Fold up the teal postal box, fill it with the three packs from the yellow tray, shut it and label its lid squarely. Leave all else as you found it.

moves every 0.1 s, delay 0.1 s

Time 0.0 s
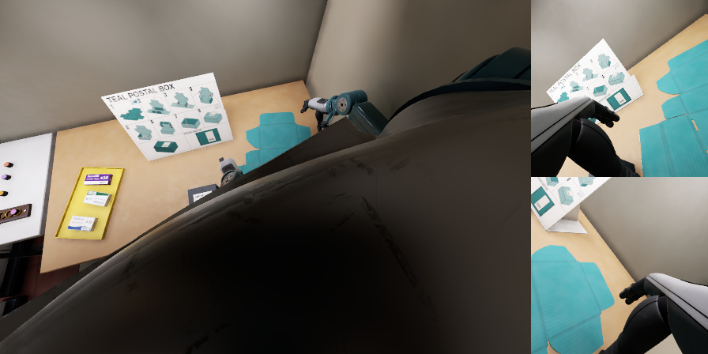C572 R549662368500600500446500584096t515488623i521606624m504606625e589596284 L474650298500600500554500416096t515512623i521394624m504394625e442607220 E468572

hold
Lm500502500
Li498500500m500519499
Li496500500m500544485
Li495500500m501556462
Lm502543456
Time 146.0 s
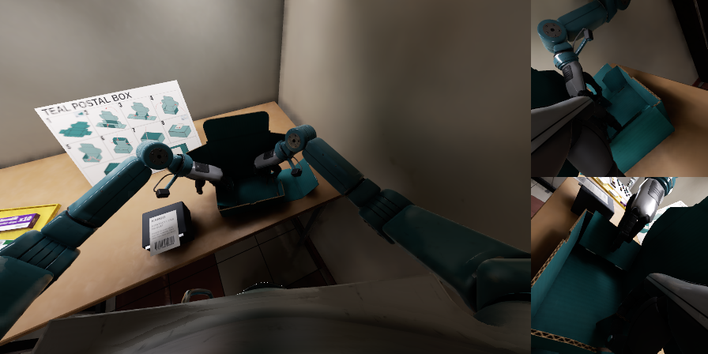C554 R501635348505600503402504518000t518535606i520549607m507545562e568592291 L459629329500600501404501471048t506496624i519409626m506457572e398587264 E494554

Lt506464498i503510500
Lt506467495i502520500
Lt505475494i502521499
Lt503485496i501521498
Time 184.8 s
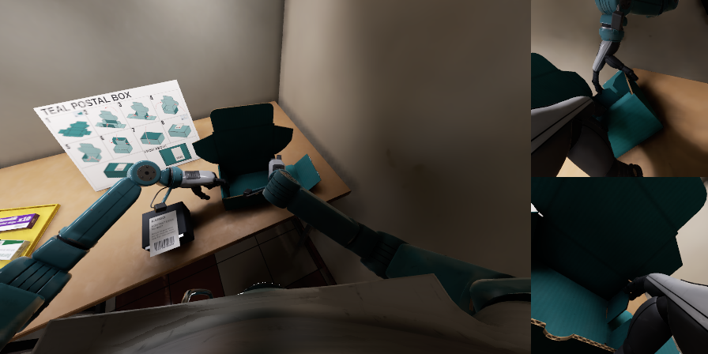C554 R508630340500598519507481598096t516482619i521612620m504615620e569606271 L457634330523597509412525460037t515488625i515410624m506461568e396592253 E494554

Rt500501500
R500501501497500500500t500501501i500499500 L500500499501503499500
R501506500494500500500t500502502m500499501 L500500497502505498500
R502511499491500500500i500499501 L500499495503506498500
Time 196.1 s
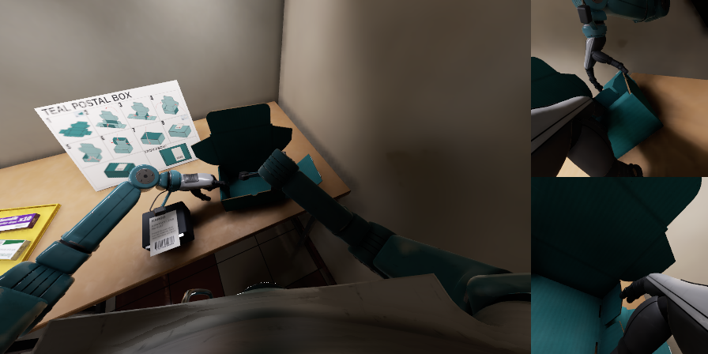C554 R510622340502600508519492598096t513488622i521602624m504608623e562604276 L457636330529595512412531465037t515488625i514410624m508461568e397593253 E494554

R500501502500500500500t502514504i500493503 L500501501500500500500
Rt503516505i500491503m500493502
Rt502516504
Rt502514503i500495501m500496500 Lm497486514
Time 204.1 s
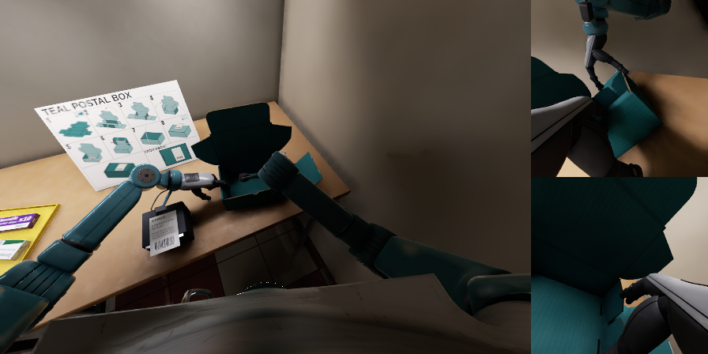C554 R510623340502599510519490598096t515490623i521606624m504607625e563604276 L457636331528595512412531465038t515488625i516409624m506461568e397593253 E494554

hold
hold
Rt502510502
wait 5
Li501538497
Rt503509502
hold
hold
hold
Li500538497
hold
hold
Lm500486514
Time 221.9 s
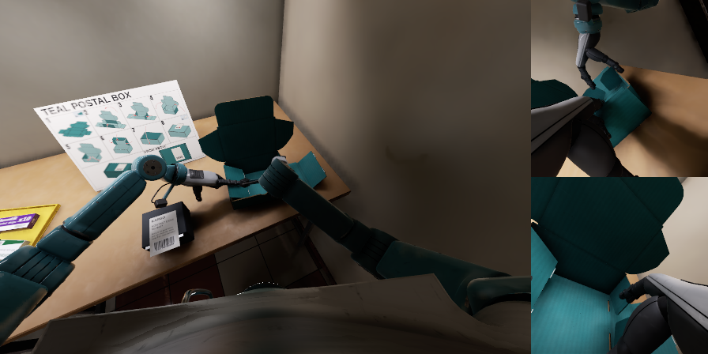C554 R510626339502599511519489597096t516486622i521604625m504609624e564605273 L457635329512599506406514469092t515512623i518361602m506449581e397590258 E494554

R500500500 L500500500500500500500m500498501
Rt499500500 Li503501501
hold
Li502500500
hold
Rt500499499
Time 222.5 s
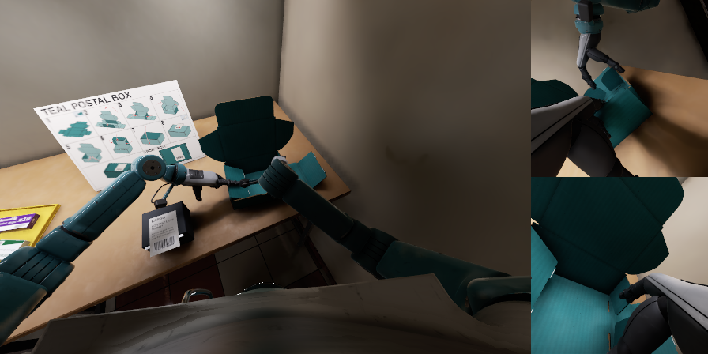C554 R510626338502599511519489597096t515486622i521604625m504609624e564605273 L457635329513599506406514468092t515512623i519362603m506448581e396590257 E494554

hold
R500499500501499500500
R500496500503498500500
R500494499504498499500
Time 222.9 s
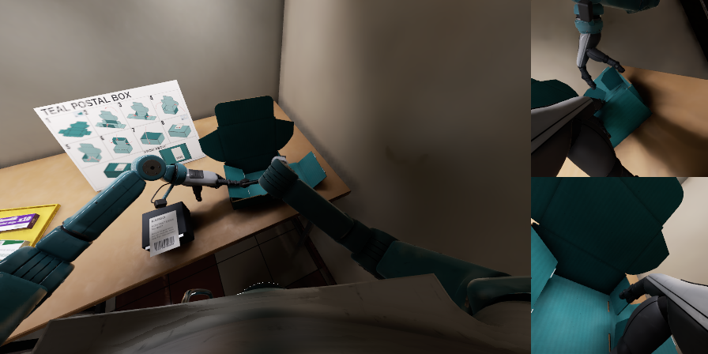C554 R510626338502599512518488598096t515485621i521604625m504609624e564605273 L457635329513599506406514468092t515512623i519362603m506448581e396590257 E494554

R500496499 Lm500498500
Li502500500
hold
Lm499498501
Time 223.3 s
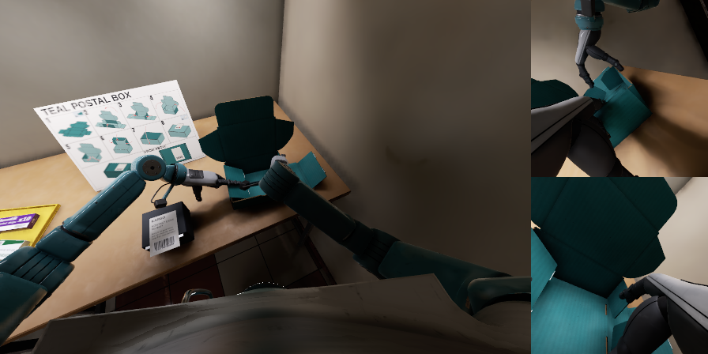C554 R510625338503599515517485597096t515485621i521604625m504609624e565605273 L457635329513599507406514468093t515512623i520362603m506447580e396590257 E494554

Rt500499500i500506497m500502499 Li502500500
R501501503t501492496i500512493m500507495 Li502500500
R502503506t506486491i500516490m500512492 Lm500499501
R503504507501500500500t501481485i500519487m500515489 Li501500500
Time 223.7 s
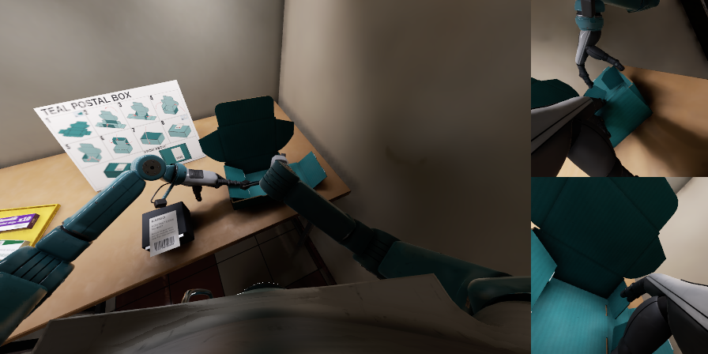C554 R511625340503599515517485597096t518474616i521616618m504618618e565605273 L457635329513599506406514468093t515512623i521362603m506447581e396590257 E494554

R503505507t498488489i500512490
R502505507t497493494 Li502500500
R502504507t502493494
R502503506t502499498i500501500
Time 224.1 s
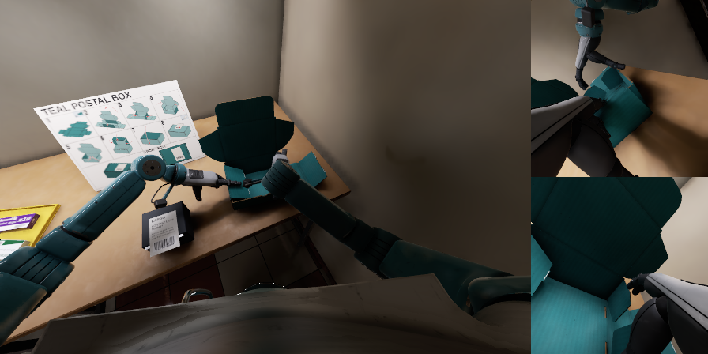C554 R512627342503599516517484597096t514465607i521625610m504626612e566605273 L457635329513599507406514468093t515512623i521362603m506447581e396590257 E494554

R501504505t502500500 Li502500500
R501504503t501501501
Rt501502502
Rt501503503 Li502500500m500499500
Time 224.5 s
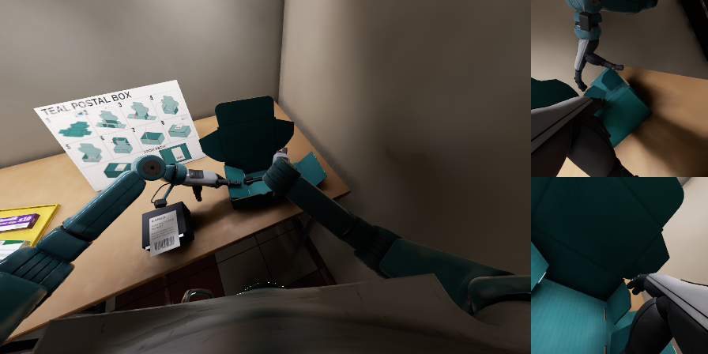C554 R512627344502599515517485597096t515464607i521626611m504626611e566605274 L457635329513599507406514468093t515512623i522362603m506447581e396590258 E494554

Rt501504503
Rt500504504
Rt500505504 L499499501498499504500i502500500
L498496502495498509500
Rt500505503 L498492503494500513500
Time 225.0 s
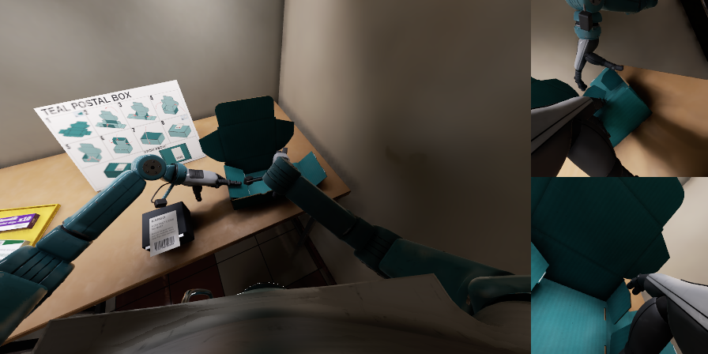C554 R512627344502599515517485597096t516465609i521626611m504626611e566605274 L456634329509599505406510467093t515512623i523362603m506447581e397589260 E494554

L499489504494502515500
Rt499505503 L500487505494503516500
L501486506495504515500
L505489507497503511500
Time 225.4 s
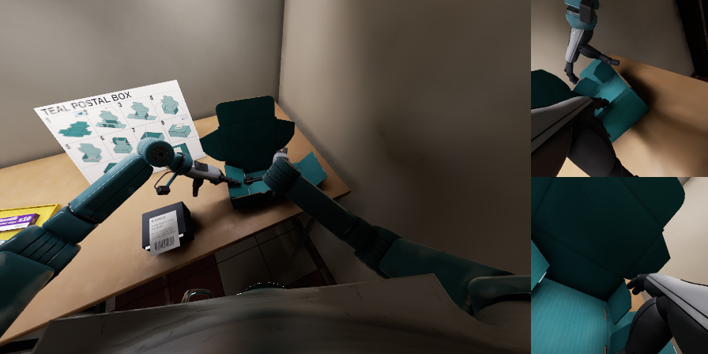C554 R512627344503599515517485597096t516468610i521626611m504626611e566605274 L455629331488599496406487470093t515512623i524361603m506447580e400583270 E494554

L508494506498501507500
Rt500501501 L506498503
hold
Rt500499500
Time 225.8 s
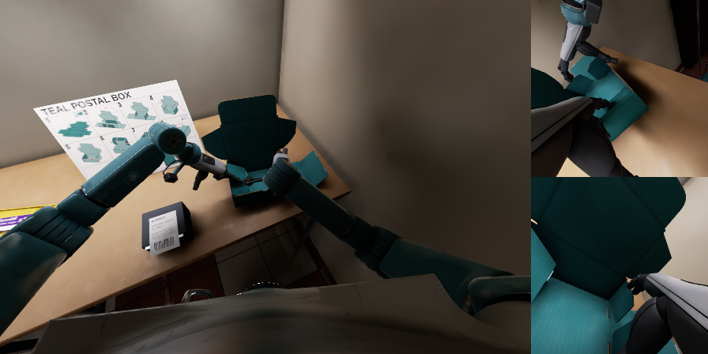C554 R512628344503599516517484597096t515470612i521626611m504626611e566605274 L457627332479598494407479472093t515512623i523362604m506447580e403582273 E494554

Rt500498499 L501501500
hold
Rt500498499
Rt501498499
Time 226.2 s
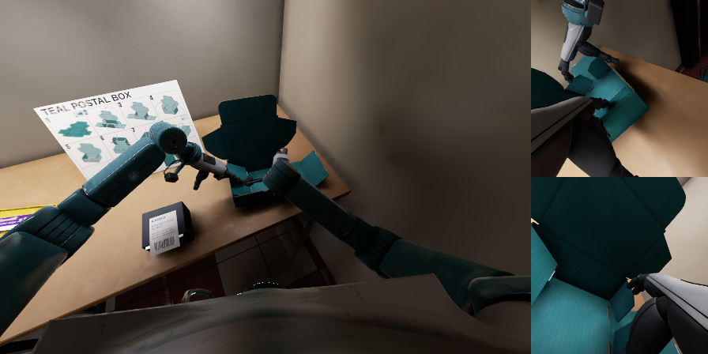C554 R512628344503599516517484597096t515468611i521626611m504626611e566605274 L457627332480598494407479472093t515512623i523362604m506447581e403582274 E494554

L502499501
L504497502500501499500
L508497503500501498500t500502500
L510499504501500497500t500503499
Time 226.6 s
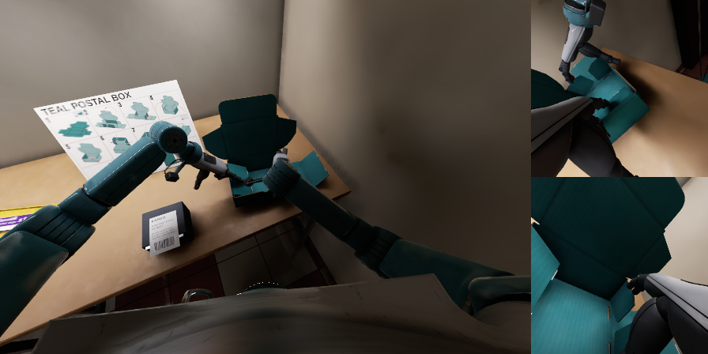C554 R512628343503599516517484597096t515467610i521626611m504626611e566605273 L458626333481598494406480472093t515512623i523362604m506446581e404582274 E494554

Rt500500499 L511501504501500497500
L511502504501501497500t500502499i497508507m500504498
L509502503501501498500t501500500i496512510
Rt500501500 L506501502i496511509m500504498
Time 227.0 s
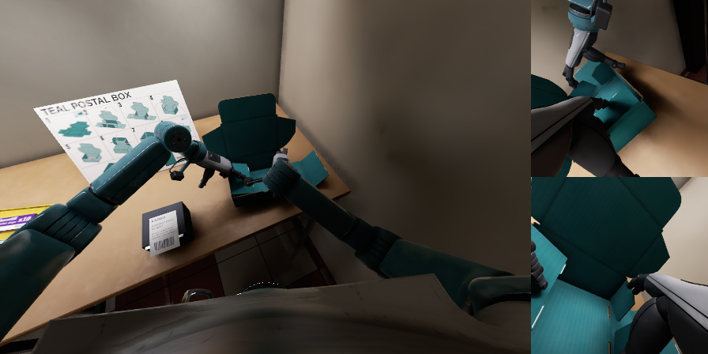C554 R512628343503599516517484597096t515466609i521626611m504626611e566605273 L464626335485599496405485473092t515516622i521368609m506449579e407583275 E494554

L503501501500500499500i497509506
Rt500501501 Li498507504
Rt500501501 Li499505503
Rt500501501
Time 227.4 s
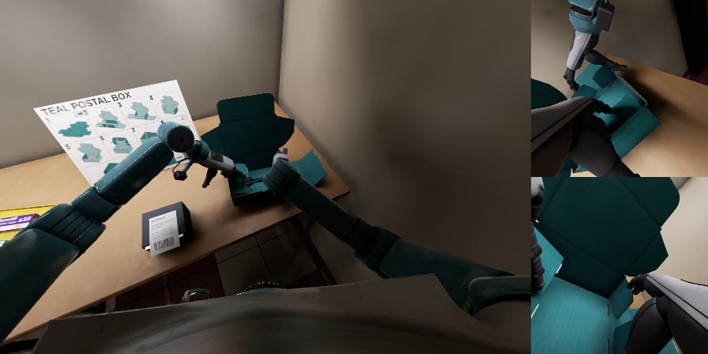C554 R512628343503599516517484597096t515467610i521626611m504626611e566605273 L465626335487599496405486473087t516515622i518376615m506451579e407583275 E494554

hold
hold
L499501500i501501501
L499501499
hold
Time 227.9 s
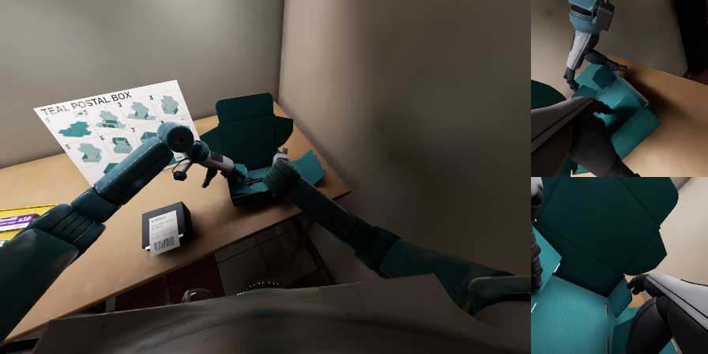C554 R512628343503599516517484597096t515467610i521626611m504626611e566605273 L464626335487599496405486473087t516515622i519376614m506451579e407583275 E494554

Li501502500
Li501501500
hold
hold
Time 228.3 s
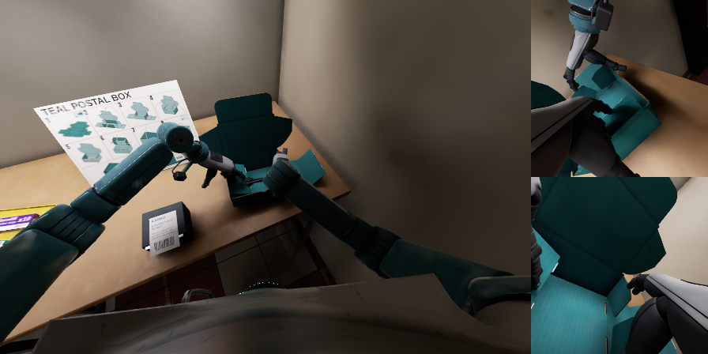C554 R512628343503599516517484597096t515467610i521626611m504626611e566605273 L464627335486599496405486473087t516515622i519377614m506451579e407583275 E494554

Li501502501
Li501504502
Li501505503
Li501506504
Li500507504
Li500507504
Li500506503
